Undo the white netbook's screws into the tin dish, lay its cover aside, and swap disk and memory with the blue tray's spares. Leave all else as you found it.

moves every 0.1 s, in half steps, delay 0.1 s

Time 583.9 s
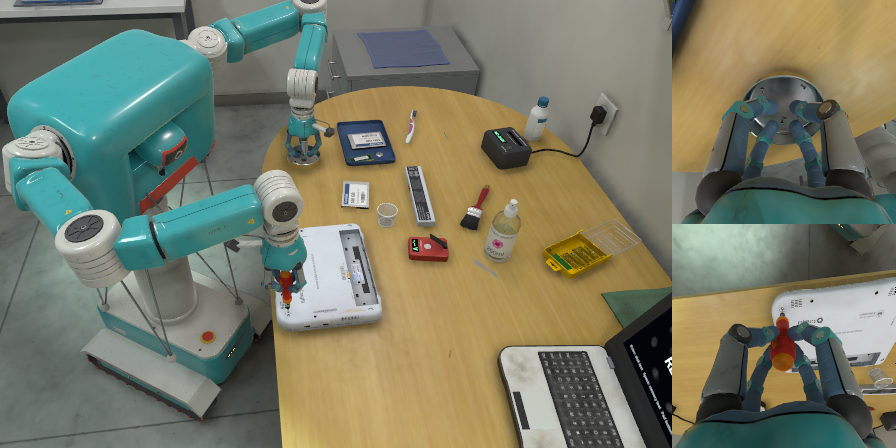C544 R486698416502600501577498564016t500484622i514500622m500514622r484500622e415655397 L490725553500600500514500401022t500517623i518500623m500482623r482500623e493656624

R499498502500618500500i461507464m505460462r539507465
R499498502499618502500i461507464m505460462r539507465
R500504500501618503500i461507464m505460462r539507465
R503498499500618500500i461507464m505460462r539507465e503494503
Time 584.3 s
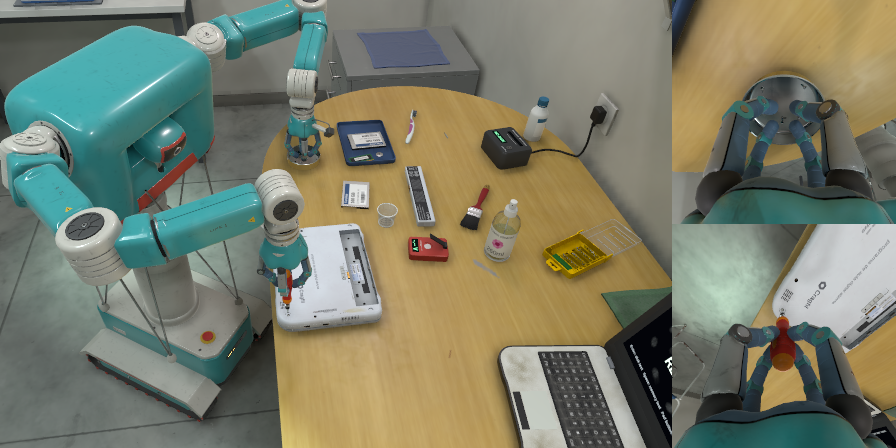C544 R486699416502600499598498482016t500484622i514500622m500514622r484500622e415655397 L490725553500600500514500401022t500517623i518500623m500482623r482500623e493655624

R500498500500618500500i461507464m505460462r539507465 Le500506500
R498496499500618500500i461507464m505460462r539507465
R498502499499618502500i461507464m505460462r539507465
R501498498500618500500i461507464m505460462r539508465e503494503
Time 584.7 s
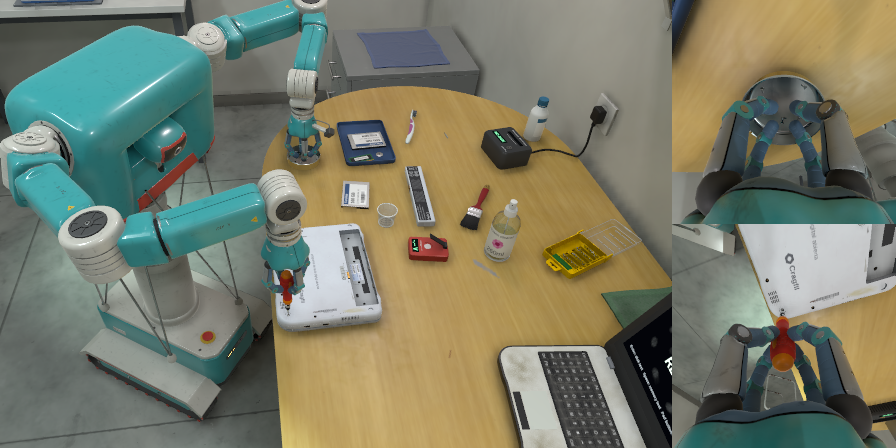C544 R487699415501600498550498413016t500484622i514500622m500514622r484500622e416654398 L490725553500600500514500401022t500517623i518500623m500482623r482500623e493656624

R498498499500618500500i461507464m505460462r539508465
R496496499500618500500i461507464m505460462r539508465
R498500499500618500500i461507464m505460462r539508465
R498498499500594500500i461507464m505460462r539508465e502496501
